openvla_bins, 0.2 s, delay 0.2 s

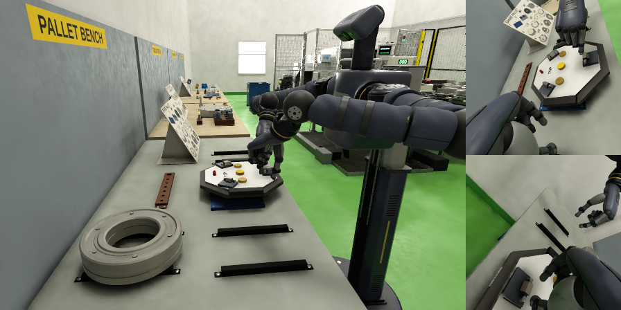R 120 10 1023, -20 94 28, 6 30 -95, 14, tips 17 27 124, 15 68 125, 6 44 66, -10 41 60, -22 41 53. L 95 47 762, 0 94 33, 63 25 -74, 17, tips 15 -24 124, 16 -69 126, 6 -43 74, -10 -40 66, -21 -39 60. Base. Camera 463, 0 -95 -32

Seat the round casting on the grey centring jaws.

128 128 128 128 128 128 45 128 128 128 128 129 128 128 127 130 128 128 129 128 129 130 128 128 128 128 128 128 48 128 128 128 128 128 128 128 128 128 128 128 128 128 128 128 128 128 128
